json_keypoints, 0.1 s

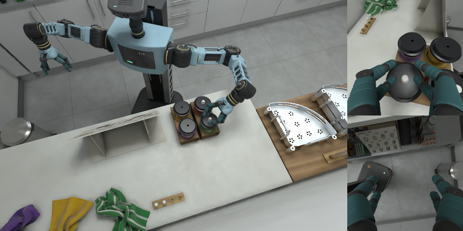R 286 -403 184, 24 12 -96, 42 -91 -1, 103, tips 19 -60 131, 19 60 132, -19 60 131, -19 -60 131. L 329 452 157, 49 -53 -70, -73 -68 0, 34, tips 19 25 131, 19 -25 131, -19 -25 131, -19 26 131. Base. Camera 764 413 1087, -39 -13 -91, -29 96 -2
{"right": {"points": [257.0, -417.6, 299.5, 260.6, -347.0, 184.5, 312.3, -459.0, 183.5], "thumb": [18.7, -59.9, 131.3], "index": [18.6, 59.7, 131.5], "middle": [-18.6, 60.2, 130.9], "ring": [-18.6, -59.5, 131.1]}, "left": {"points": [270.1, 514.9, 240.2, 309.0, 433.5, 156.6, 348.4, 470.2, 156.6], "thumb": [18.7, 25.2, 131.3], "index": [18.6, -24.9, 131.2], "middle": [-18.6, -25.1, 131.0], "ring": [-18.6, 25.7, 131.4]}, "base": [0.0, 0.0, 0.000]}

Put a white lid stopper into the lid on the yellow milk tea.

{"right": {"points": [256.9, -417.6, 299.5, 260.4, -346.8, 184.6, 312.2, -459.2, 183.5], "thumb": [18.6, -60.1, 131.3], "index": [18.6, 60.0, 131.4], "middle": [-18.6, 60.0, 130.9], "ring": [-18.6, -59.3, 131.2]}, "left": {"points": [280.5, 509.6, 259.0, 321.7, 429.3, 175.4, 360.2, 467.3, 175.4], "thumb": [18.7, 25.3, 131.3], "index": [18.6, -25.0, 131.1], "middle": [-18.6, -26.1, 130.9], "ring": [-18.6, 25.6, 131.5]}}
